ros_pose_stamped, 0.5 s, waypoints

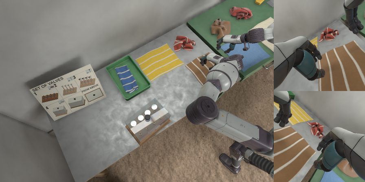R 778 -152 115, 7 5 -100, 96 25 8, 38, tips 21 29 153, 30 87 155, 6 87 155. L 742 37 114, 12 4 -99, -99 -9 -12, 37, tips 21 -29 153, 30 -86 155, 6 -87 154. Base. Camera 415 822 1268, 37 -20 -91, -58 -81 -6
right_pose: {position: {x: 0.7780, y: -0.1524, z: 0.1151}, orientation: {x: 0.610, y: 0.792, z: 0.038, w: 0.012}}
right_gripper: {position: 0.0375}
right_thumb: {thumb_x: 0.0211, thumb_y: 0.0290, thumb_z: 0.1530}
right_index: {index_x: 0.0296, index_y: 0.0865, index_z: 0.1546}
right_middle: {middle_x: 0.0060, middle_y: 0.0873, middle_z: 0.1548}
left_pose: {position: {x: 0.7422, y: 0.0369, z: 0.1144}, orientation: {x: -0.737, y: 0.673, z: -0.030, w: 0.056}}
left_gripper: {position: 0.0374}
left_thumb: {thumb_x: 0.0211, thumb_y: -0.0290, thumb_z: 0.1533}
left_index: {index_x: 0.0301, index_y: -0.0865, index_z: 0.1547}
left_middle: {middle_x: 0.0056, middle_y: -0.0871, middle_z: 0.1544}
base: {forward: 0.0000, left: 0.0000, turn_left: 0.000}

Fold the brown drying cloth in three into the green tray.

right_pose: {position: {x: 0.6853, y: -0.1107, z: 0.0699}, orientation: {x: 0.686, y: 0.728, z: 0.007, w: 0.000}}
right_thumb: {thumb_x: 0.0211, thumb_y: 0.0291, thumb_z: 0.1530}
right_index: {index_x: 0.0300, index_y: 0.0872, index_z: 0.1545}
right_middle: {middle_x: 0.0059, middle_y: 0.0875, middle_z: 0.1544}
left_pose: {position: {x: 0.6922, y: 0.0816, z: 0.0684}, orientation: {x: -0.661, y: 0.751, z: -0.006, w: 0.010}}
left_gripper: {position: 0.0375}
left_thumb: {thumb_x: 0.0209, thumb_y: -0.0291, thumb_z: 0.1533}
left_middle: {middle_x: 0.0058, middle_y: -0.0867, middle_z: 0.1540}
base: {forward: 0.0002, left: -0.0001, turn_left: 0.000}
